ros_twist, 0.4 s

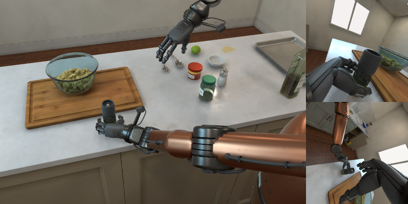R 561 -155 294, 23 0 -97, 29 95 7, 81, tips 13 -10 103, 18 89 104, 3 90 105, -11 90 102. L 726 7 54, 69 -64 -34, -68 -73 0, 62, tips 13 -2 104, 18 -76 105, 3 -77 105, -10 -77 102. Camera 250 555 765, 36 -66 -66, -87 -49 2

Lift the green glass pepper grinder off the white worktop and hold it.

right_twist: {linear: {x: 0.000, y: 0.000, z: 0.000}, angular: {x: 0.00, y: 0.00, z: 0.00}}
right_gripper: {position: 0.081}
right_thumb: {thumb_x: 0.000, thumb_y: 0.000, thumb_z: 0.000}
right_index: {index_x: 0.000, index_y: 0.000, index_z: 0.000}
right_middle: {middle_x: 0.000, middle_y: 0.000, middle_z: 0.000}
right_ring: {ring_x: 0.000, ring_y: 0.000, ring_z: 0.000}
left_twist: {linear: {x: 0.005, y: -0.005, z: -0.002}, angular: {x: 0.00, y: 0.00, z: 0.00}}
left_gripper: {position: 0.048}
left_thumb: {thumb_x: 0.000, thumb_y: -0.012, thumb_z: 0.000}
left_index: {index_x: 0.000, index_y: 0.012, index_z: 0.000}
left_middle: {middle_x: 0.000, middle_y: 0.015, middle_z: 0.000}
left_ring: {ring_x: 0.000, ring_y: 0.016, ring_z: 0.000}
